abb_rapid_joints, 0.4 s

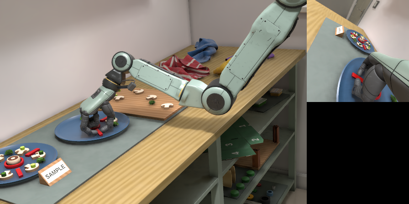R joints -11 29 87 25 -86 -39, 684 217 15, 1 2 -100, 59 81 2, 2, tips 22 40 129, 25 68 130, 8 53 80, -13 50 72. Torso joints 603. Base. Camera -275 1278 627, 53 -78 -34, -84 -53 -10
MoveAbsJ [-10.6,28.8,86.5,25.4,-85.9,-38.6], vmax, fine, tool0;
g_MoveTo 1.8;
Set_thumb [22.1,39.7,128.6];
Set_index [24.5,68.0,130.4];
Set_middle [8.1,53.3,80.1];
Set_ring [-13.4,50.3,71.5];
Set_torso [602.8];
Set_base [0.0,0.0,0.0];

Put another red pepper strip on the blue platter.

MoveAbsJ [-10.6,28.8,86.4,25.4,-85.8,-38.7], vmax, fine, tool0;
g_MoveTo 3.5;
Set_thumb [22.1,38.5,128.5];
Set_index [24.5,69.0,130.4];
Set_middle [8.1,53.3,80.0];
Set_ring [-13.3,49.5,72.2];
